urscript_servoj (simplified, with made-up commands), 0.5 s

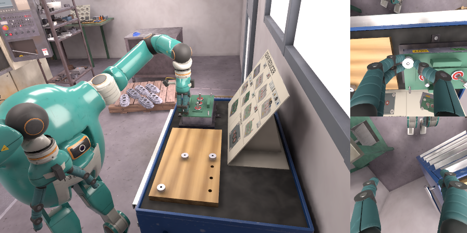R joints 109 68 -55 122 114 -103 -6, 367 -149 1074, 0 0 -100, 0 100 0, 126, tips 0 -75 146, 12 74 147, -12 74 147. L joints 104 117 -71 124 -67 93 142, 336 405 1041, 0 0 -100, -34 94 0, 15, tips 0 17 145, 12 -15 146, -12 -14 146. Torso joints 436. Base. Camera 842 -281 1534, -54 66 -52, 80 59 -8
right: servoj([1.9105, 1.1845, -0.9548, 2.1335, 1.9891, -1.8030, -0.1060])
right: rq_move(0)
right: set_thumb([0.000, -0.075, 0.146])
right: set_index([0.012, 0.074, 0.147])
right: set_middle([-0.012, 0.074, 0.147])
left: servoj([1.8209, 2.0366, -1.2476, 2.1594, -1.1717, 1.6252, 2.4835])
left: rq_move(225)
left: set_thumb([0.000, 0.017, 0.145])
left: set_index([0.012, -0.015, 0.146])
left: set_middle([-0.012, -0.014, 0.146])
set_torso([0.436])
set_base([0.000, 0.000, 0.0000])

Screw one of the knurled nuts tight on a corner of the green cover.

right: servoj([1.9128, 1.1848, -0.9536, 2.1329, 1.9904, -1.8045, -0.1056])
left: servoj([1.9222, 2.0283, -1.3446, 2.1560, -1.1831, 1.6370, 1.5211])
left: rq_move(255)
left: set_thumb([0.000, 0.000, 0.138])
left: set_index([0.012, -0.002, 0.141])
left: set_middle([-0.012, -0.002, 0.142])
set_base([0.000, 0.000, -0.0001])
